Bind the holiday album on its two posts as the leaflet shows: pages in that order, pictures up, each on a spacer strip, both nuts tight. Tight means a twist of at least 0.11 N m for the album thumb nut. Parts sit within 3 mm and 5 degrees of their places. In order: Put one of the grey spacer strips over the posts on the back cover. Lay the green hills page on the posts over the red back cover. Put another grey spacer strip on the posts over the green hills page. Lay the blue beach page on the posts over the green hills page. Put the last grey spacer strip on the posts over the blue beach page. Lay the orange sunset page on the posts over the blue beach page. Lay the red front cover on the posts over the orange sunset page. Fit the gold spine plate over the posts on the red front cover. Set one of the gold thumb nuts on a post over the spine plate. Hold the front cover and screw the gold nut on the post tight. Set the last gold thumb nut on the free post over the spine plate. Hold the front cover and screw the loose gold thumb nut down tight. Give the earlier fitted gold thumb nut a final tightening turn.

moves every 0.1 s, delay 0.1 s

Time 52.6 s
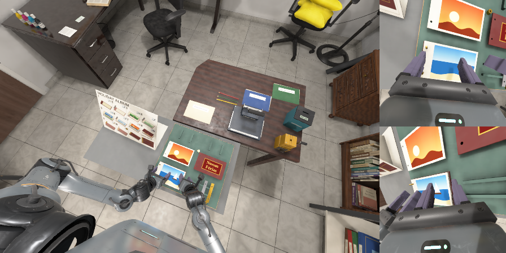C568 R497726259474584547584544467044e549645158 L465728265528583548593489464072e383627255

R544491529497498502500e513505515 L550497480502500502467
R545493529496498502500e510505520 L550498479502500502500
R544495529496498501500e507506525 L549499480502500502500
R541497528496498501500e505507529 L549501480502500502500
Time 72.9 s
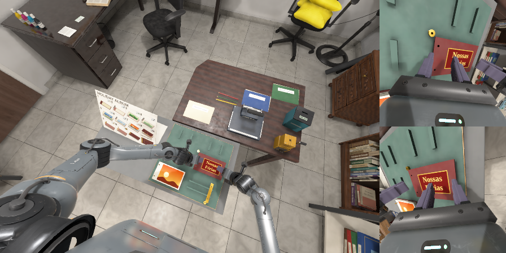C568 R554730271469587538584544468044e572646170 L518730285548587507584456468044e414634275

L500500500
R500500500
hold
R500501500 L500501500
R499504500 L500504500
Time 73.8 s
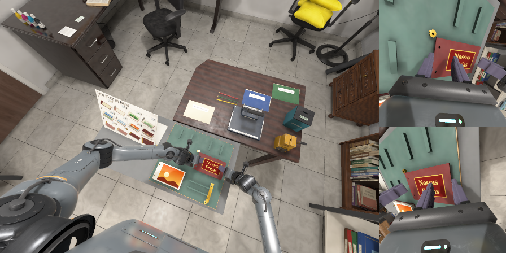C568 R555733271469587538584544467044e573646173 L518733285548587507584457468044e417635274

R498507501500500500500 L502507499
R496504501 L503503498
R497501501 L503501499
R498500501 L503500499
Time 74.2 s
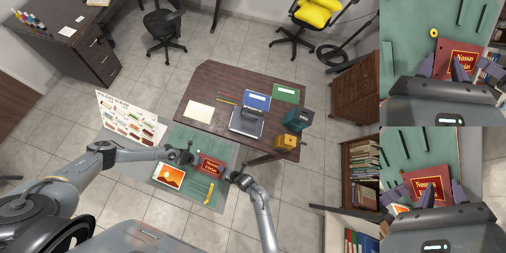C568 R554737272469587538584544468044e573647175 L519737285548587507584457468044e419637273

R498500501
L502500499
R498499501
hold
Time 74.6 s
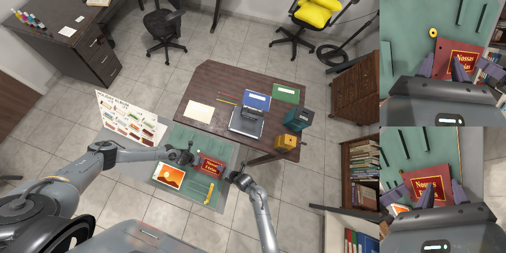C568 R554737272469587538584543468044e573647175 L519737285548588508584457468044e420637273

hold
R498496501e496501498 L502495499
R497492500 L500491499
R489487497 L493486496
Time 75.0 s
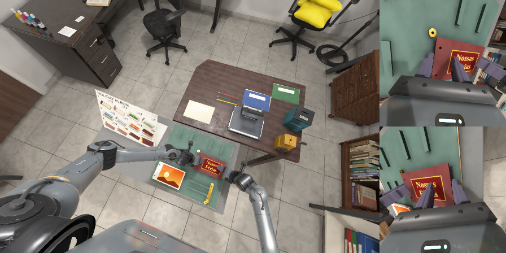C568 R554735272470587538584543468044e572647175 L519736285548588508584457468044e420637274

R481483494 L484483493
R470483490 L474483489499500499500
R463486488 L466485486
R458490486e481499481 L461490484
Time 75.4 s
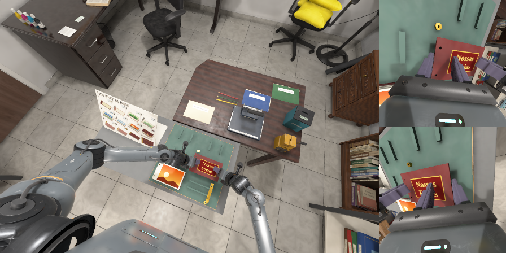C568 R545729268470588538584543468044e570646169 L510729281548588508584457468044e410633274

R455495485 L459495484
R453498484 L457498483
R454499484 L458499483
R456500485 L460500484
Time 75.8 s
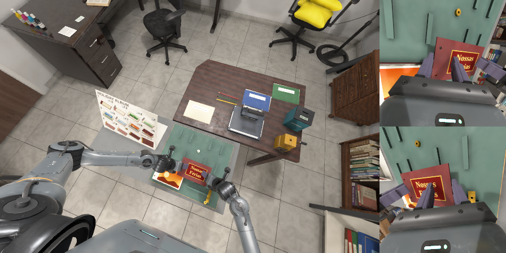C568 R526727262470588537584543468044e563645161 L491727274548588507584457468044e394627271

R458502485e482498490 L461502485
R459503486 L462503485
R461503487 L464503485
R469502490 L473503489
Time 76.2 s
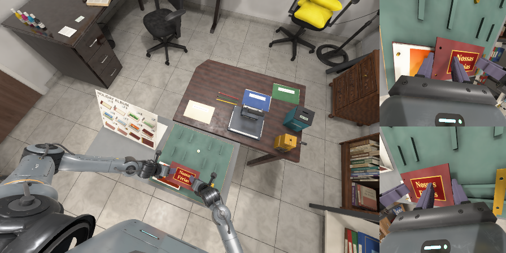C568 R508728255469587538584543468044e556645157 L474728268548588507584457468044e381620266

R479501493 L482502492
R488500496 L492501495
R494500499 L497500497
R497500500
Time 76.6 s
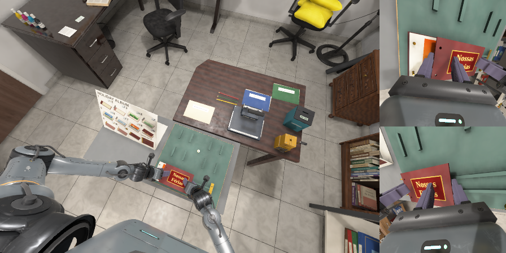C568 R501729252470588537584543468044e553644156 L466729265548587507584457468044e377616264

hold
hold
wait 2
R493500503 L497500502
R488500506 L491500504
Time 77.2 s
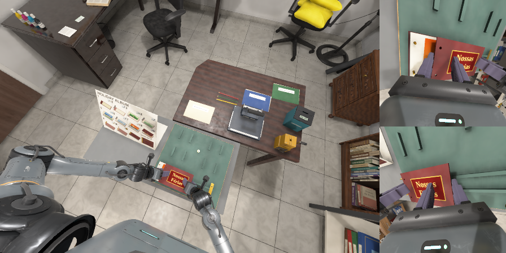C568 R501729252469588538584543468044e553644156 L466729265548588507584457468044e376616264

R480500509e487503509 L483500507
R476501510e483503511 L479501509
R476501509 L480501508
R481501508 L485501507
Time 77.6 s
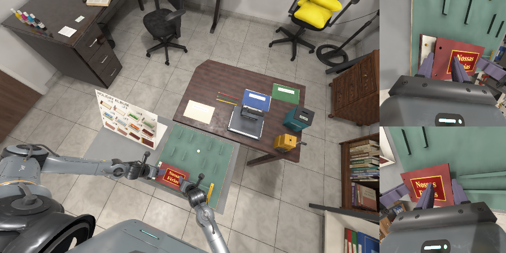C568 R493729255469588537584543468044e548646160 L459729268548587507584457468044e373613264

R489502505 L493502504
R495502502 L498503501
R498504501 L501505499
R498505501 L502505499
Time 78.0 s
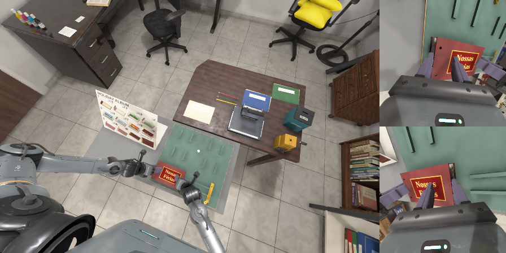C568 R489730257470588537584543468044e546647163 L454730270548587507584457468044e372611264

R498503501 L502504499
R499502501 L502503499
hold
hold
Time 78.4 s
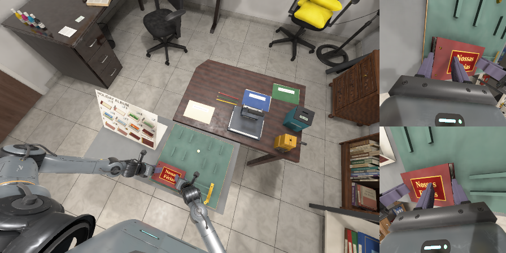C568 R489732257469588537584543468044e545647164 L454732270548587507584457468044e373612264

R498499501
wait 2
R498500501
R498501500 L502501499
R498501500 L502502499
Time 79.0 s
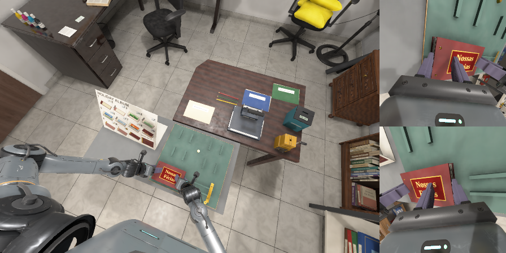C568 R489733257470588537584543468044e545647164 L454733270548587507584457468044e373612264

R499501500
R499501501 L502501499
hold
hold
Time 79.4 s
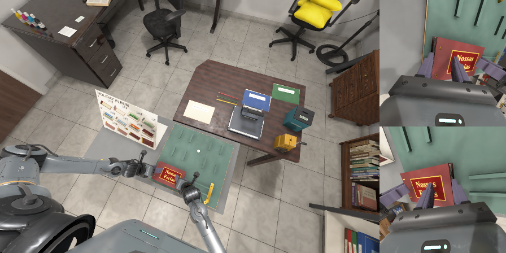C568 R489733257469588537584543468044e545647164 L454733269548587507584457468044e373613264

R498500501
L501500500
R498500501
L502501500
L502501499
R499500500
R498501500
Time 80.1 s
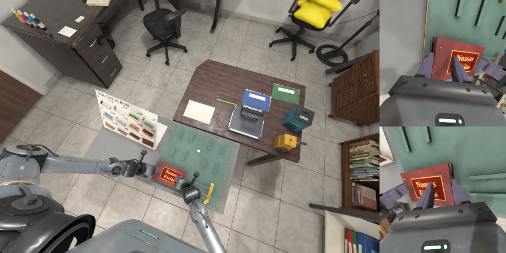C568 R489734257469588538584543468044e545647164 L454734270548587507584457468044e374613264

L502501499e502500504
R498500501
L502500500
hold
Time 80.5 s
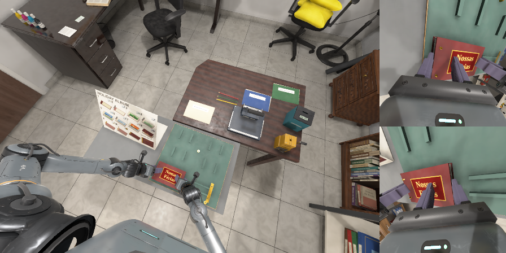C568 R489734257470588538584543468044e545647165 L454734269548587507584457468044e374613265

hold
R499500501 L501500500
R500501500 L500501501
R502501499 L498501501
R504500498 L497500502
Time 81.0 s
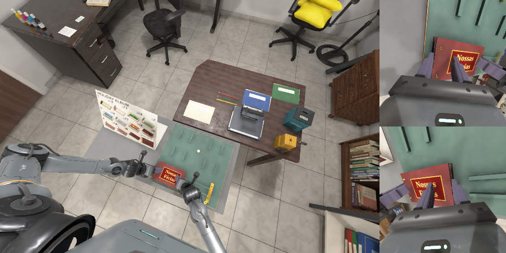C568 R489734257469587538584544468044e545647165 L454734270548587507584456468044e374613264

R504500498 L496500502
hold
L498500500
R501500500 L499500500
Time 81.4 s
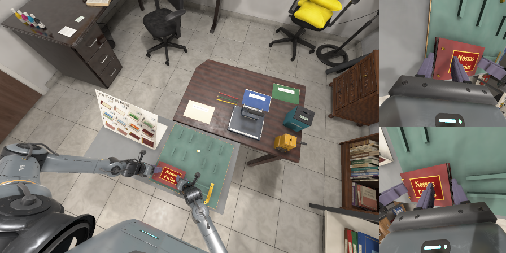C568 R490734256469587538584544468044e546647164 L453734270548587507584456468044e374613264

hold
hold
R502493499 L498493501
R506486498500500500470e503497490 L498486501501500500488
R515482495e508495484 L506483498502500501500
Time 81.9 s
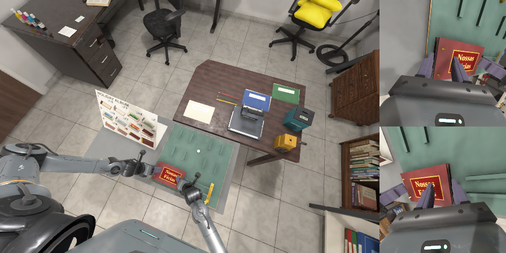C568 R491733256469587538584544468044e547647163 L452733270548587507584456468044e373611265

R527481491501500499500e516493480 L518483492503500502500
R540485488502500498500e524491477 L533489486506499503500
R547490486502500498500e528489477 L543496482508499504500
R550492484502500498500e529488478 L547498480508499504500
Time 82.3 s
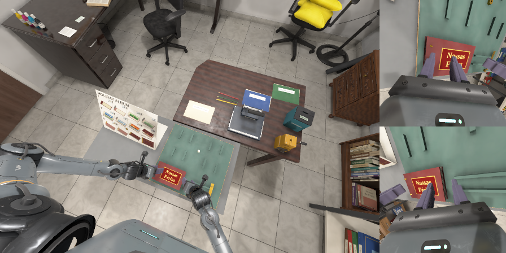C568 R502726253470587539585543468037e554644155 L460727267546588512585461466032e373612264

R550492485502500498500e529486479 L547497481508498504500
R549493485502500498500e529485481 L546497481509498505500
R549494485502500498500e530483483 L547498480509499505500
R550496485502500498500e530482485 L547499480508499504500
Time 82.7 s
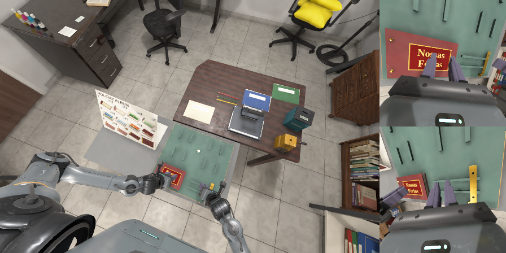C568 R524722246473587542586541470014e567637145 L481725259539589525589471464032e385627259

R550498485502500498500e529481487 L546501481508498504500
R549499485502500498500e528481488 L546503481509498505500
R550500484502500498500e527480490 L546505481509499505500
R551500484502500498500e526479491 L546506482508499504500
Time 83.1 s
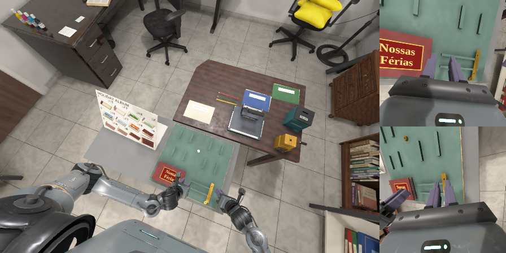C568 R547721239476586544587539471014e580629139 L502726250532587536591482462032e408643252

R549500485502500497500e524480493 L546505482508498504500
R542501487e520483495 L546505481509498505500
R534500490501500499500e515487497 L545504481508499505500
R520500495501500499500 L536503485506499503500
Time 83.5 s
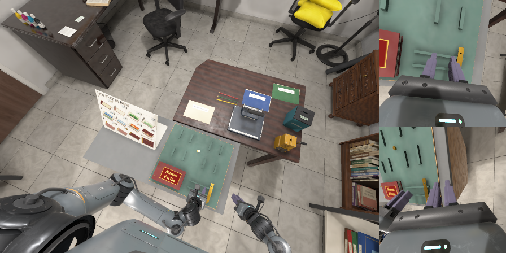C568 R568720233479586547589537472014e591620136 L522728242525584548593494463032e438649243

R506501498 L524502490505499502500
L510501495
hold
hold
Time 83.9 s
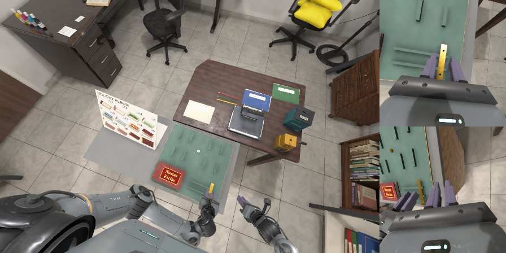C568 R573720231479586547589537473014e593618136 L534729237521581555593500464032e454648234

hold
hold
L501505501
L501511501
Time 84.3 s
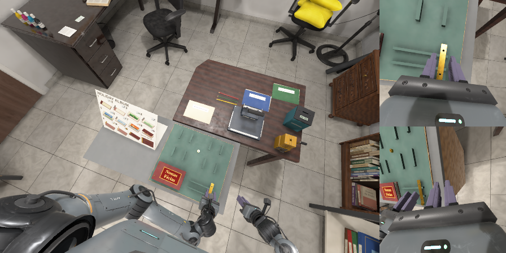C568 R573720231479586547589537473014e593618136 L534729238522581554593500464032e454648234

L501515500500499500500
L501515500
L501511499
L500507500
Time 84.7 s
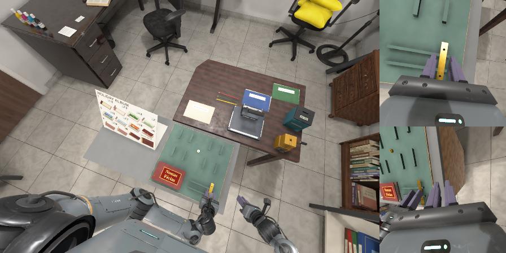C568 R573720232479586547589537473014e593618136 L535735238521581555593500464032e455648231

hold
hold
L500500500500500500468
hold
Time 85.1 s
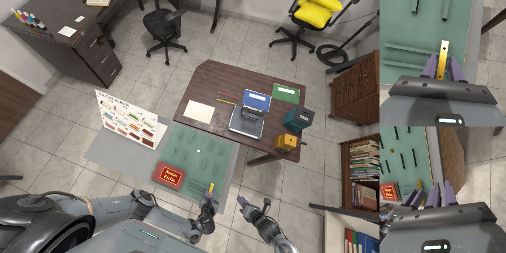C568 R573720232479586547589537473014e593618136 L535737238521581555593500464032e456648230

hold
hold
hold
hold
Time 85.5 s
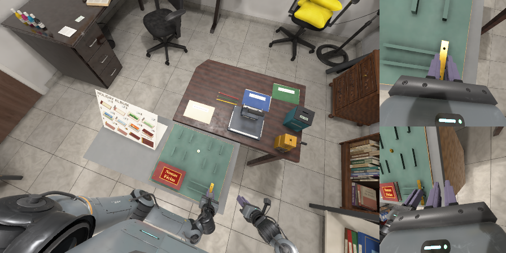C568 R573720232479586547589537473014e593618136 L535737238521581555593500464017e456648230

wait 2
L500493500
L499485501
L490482504
L480482508
